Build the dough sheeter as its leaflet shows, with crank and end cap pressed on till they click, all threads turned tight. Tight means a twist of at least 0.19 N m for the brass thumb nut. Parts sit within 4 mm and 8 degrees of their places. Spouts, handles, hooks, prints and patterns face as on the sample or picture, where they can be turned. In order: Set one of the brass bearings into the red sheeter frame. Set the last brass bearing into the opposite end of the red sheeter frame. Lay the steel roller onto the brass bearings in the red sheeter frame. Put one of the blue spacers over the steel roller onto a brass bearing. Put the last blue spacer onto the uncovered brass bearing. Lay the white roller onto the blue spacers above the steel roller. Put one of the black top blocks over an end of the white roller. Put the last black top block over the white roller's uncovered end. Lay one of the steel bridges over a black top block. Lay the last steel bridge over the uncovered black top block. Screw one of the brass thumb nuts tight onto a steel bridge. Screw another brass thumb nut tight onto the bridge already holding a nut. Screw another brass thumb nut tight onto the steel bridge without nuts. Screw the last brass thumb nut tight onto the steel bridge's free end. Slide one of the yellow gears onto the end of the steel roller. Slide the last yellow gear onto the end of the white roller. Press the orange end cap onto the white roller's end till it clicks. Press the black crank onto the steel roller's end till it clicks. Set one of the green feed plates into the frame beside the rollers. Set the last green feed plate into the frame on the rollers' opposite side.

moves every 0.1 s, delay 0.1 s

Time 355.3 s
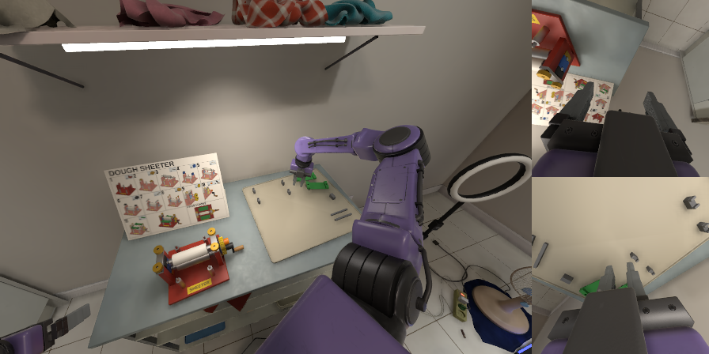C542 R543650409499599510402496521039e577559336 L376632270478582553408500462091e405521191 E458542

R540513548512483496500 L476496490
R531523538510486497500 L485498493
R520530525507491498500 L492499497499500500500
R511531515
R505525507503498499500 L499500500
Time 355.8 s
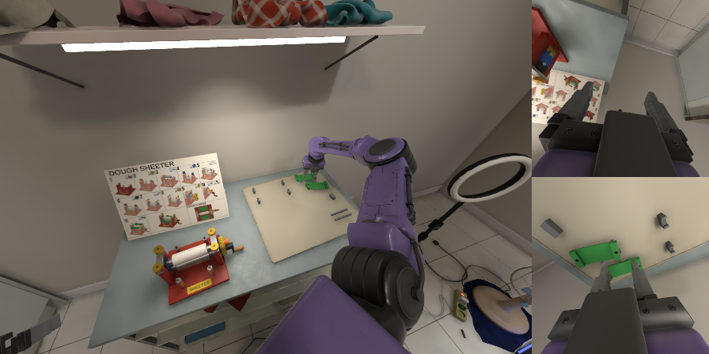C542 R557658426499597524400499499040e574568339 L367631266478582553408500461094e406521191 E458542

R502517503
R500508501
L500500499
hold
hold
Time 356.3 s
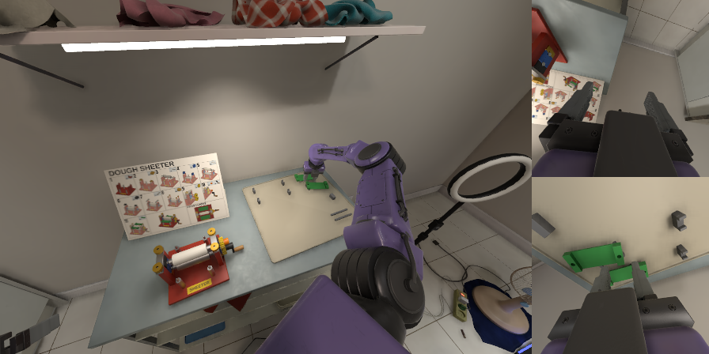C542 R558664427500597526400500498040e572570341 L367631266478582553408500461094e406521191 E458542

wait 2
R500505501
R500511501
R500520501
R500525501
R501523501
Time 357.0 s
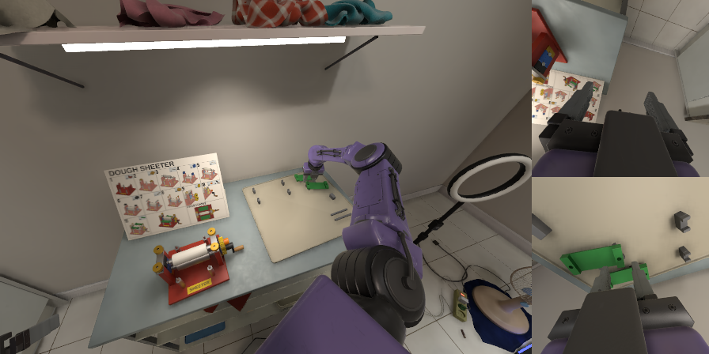C542 R558668427500597526400500498040e569573342 L367631266478582553408500461094e406521191 E458542

R500516500
R500508500
hold
hold
hold
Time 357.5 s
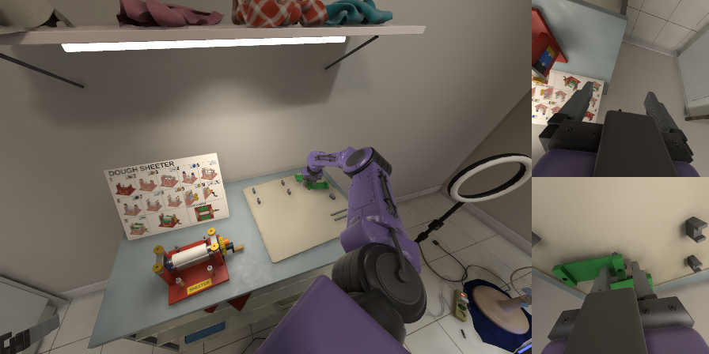C542 R558674428500597526400500498040e567576343 L367631266478582553408500461094e406521191 E458542

R500500500500500500460
hold
hold
hold
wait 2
R500494500
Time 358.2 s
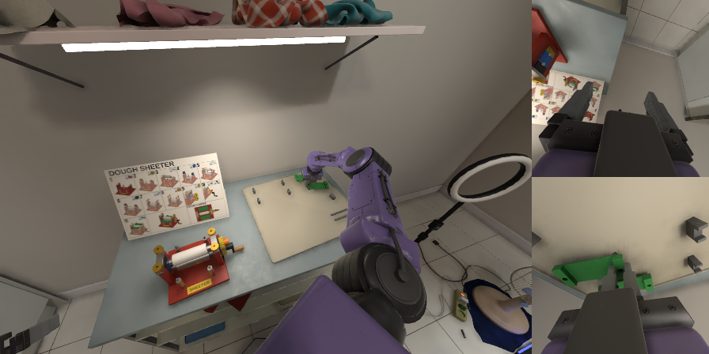C542 R558674428500597526400500498015e567576343 L367631266478582553408500461094e406521191 E458542

R500487500
R500474500
R499462498500501500500
R493450495500505500500
R486444489499510500500e520471486
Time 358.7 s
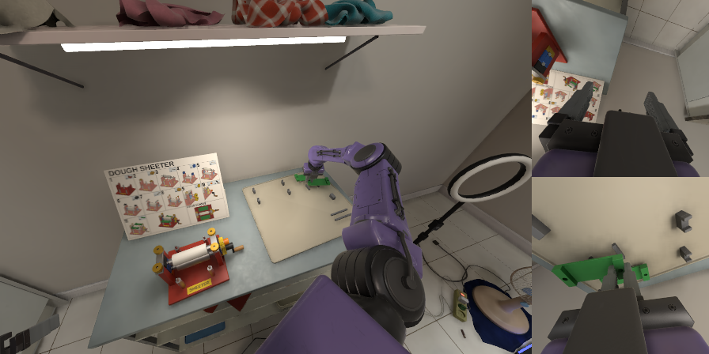C542 R558665427500596526400500499015e570572341 L367631266478582553408500461094e406521191 E458542

R474448481499517500500e513467487
R464458472499524500500
R454472464500532499500
R447482458500538499500
R443488455499541499500
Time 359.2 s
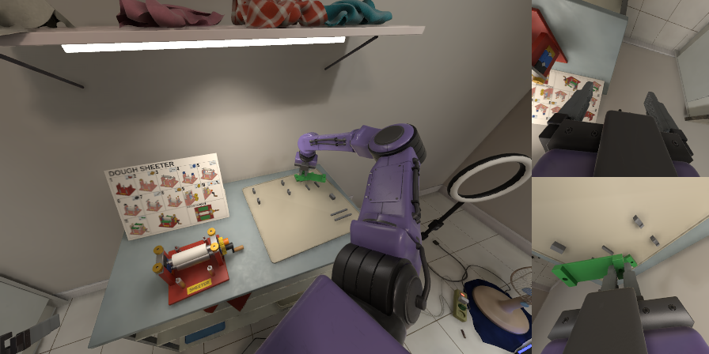C542 R542646415509596525407500536015e570552336 L367631266478582553408500461094e405521191 E458542

R441491453499541500500e445461500
R441492452499541500500e442468498
R440493452500541500500e440473495
R440493452499542500500
R438493452499542500500
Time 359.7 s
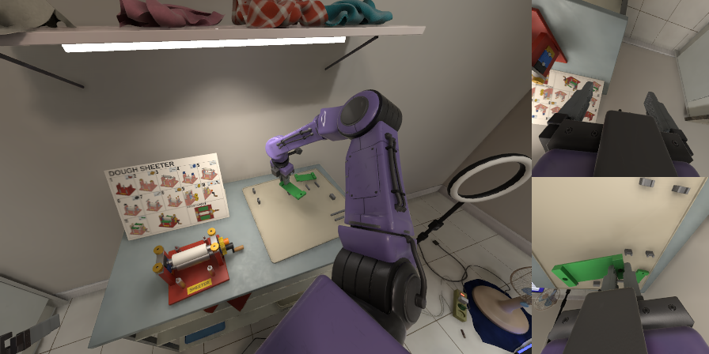C542 R516642395522596515446500584015e545537335 L367631266478582553408500461094e406521191 E458542

R437493451499542500500
R437493451499541500500
R437493450499541500500
R437493451499541501500e454498484
R437494451499542501500e458501483
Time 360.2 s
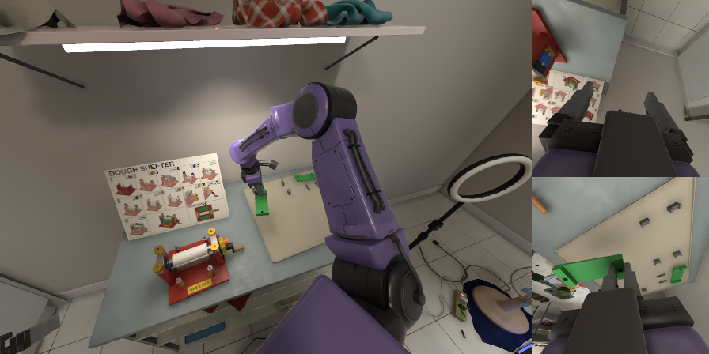C542 R490638375527596499505500600015e521533328 L367631266478582553408500461094e406521191 E458542

R436494451499542501500e461503483
R436494451499542500500e462504481
R436494451499541500500e464505481
R437494452499540500500
R439495454499538501500
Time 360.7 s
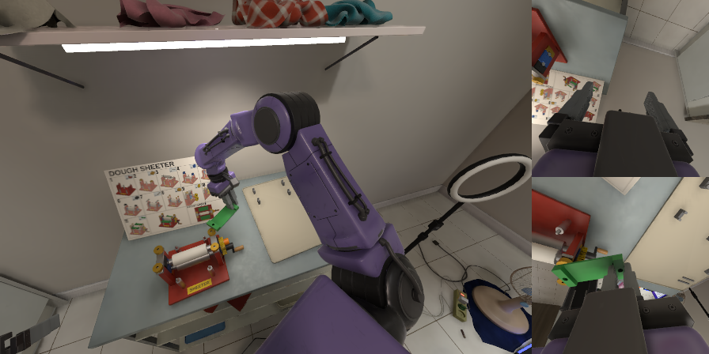C542 R466635356522596485558500581015e508534321 L367631266478582553408500461094e406521191 E458542

R445496458499535501500
R451499464499531501500
R461507471499525500500
R470517477499519500500
R482531486500511501500
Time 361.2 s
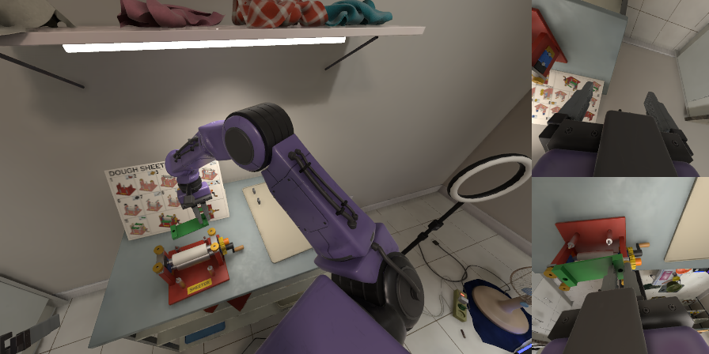C542 R443636340512596476590500543015e495538314 L367631266478582553408500461094e406521191 E458542

R491541492500506501500
R497542498
R499537499
R500526500
R500517500
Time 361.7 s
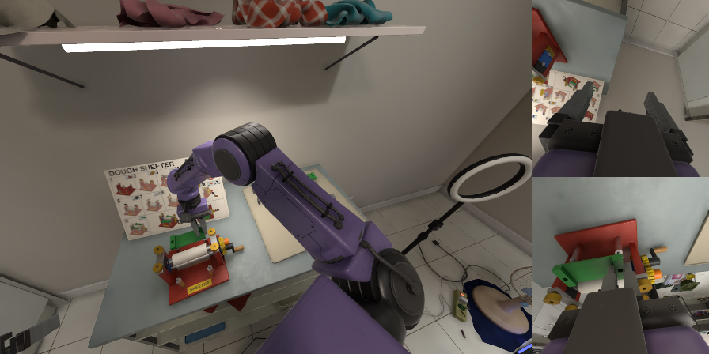C542 R441652337510596475592500539015e490547315 L367631266478582553408500461094e406521191 E458542

R500508500
hold
hold
hold
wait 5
R500502500
